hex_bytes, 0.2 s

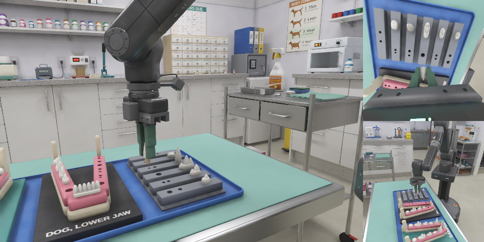R -80 176 513, 0 100 0, 65 0 -76, 16. Base. Camera 269, 0 21 98, 100 2 0

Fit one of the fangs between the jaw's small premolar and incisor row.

5C57E17A0800806321FFF800800800
